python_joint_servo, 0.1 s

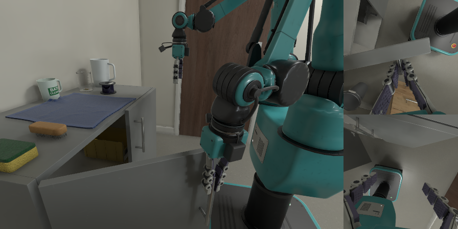R joints -4 12 124 0 90 4, 476 -145 878, 0 0 -100, 0 -100 0, 116. L joints 36 22 164 6 90 -94, 309 344 726, 6 -9 -99, -85 -53 0, 11. Torso joints 22. Camera 354 693 1044, 16 -91 -37, -98 -19 3
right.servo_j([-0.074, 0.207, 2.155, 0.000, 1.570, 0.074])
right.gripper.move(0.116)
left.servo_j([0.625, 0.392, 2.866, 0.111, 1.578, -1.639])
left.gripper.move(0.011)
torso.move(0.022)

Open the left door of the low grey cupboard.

left.servo_j([0.619, 0.381, 2.856, 0.103, 1.577, -1.633])
left.gripper.move(0.042)
